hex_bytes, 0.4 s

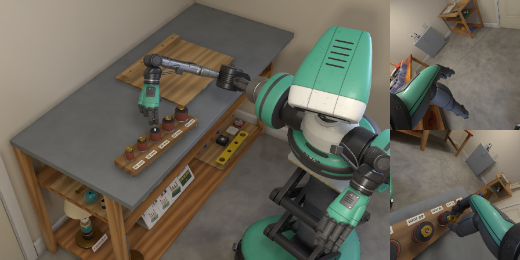R -144 1214 1409, -1 100 0, -7 0 -100, 17, tips 15 30 124, 24 62 126, 6 62 125, -10 43 56, -22 42 51. L 359 1029 764, 0 100 0, 72 0 69, 96, tips 15 12 123, 21 -106 124, 4 -106 125, -13 -107 122, -28 -104 102. Base. Camera 1337, 0 67 74, 100 -1 0

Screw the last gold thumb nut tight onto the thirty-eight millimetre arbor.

8008998748017F9796FA2800800800800800800800800800800800800800800800800800800800800800000800800800800800800800800800800800800800800800800800800
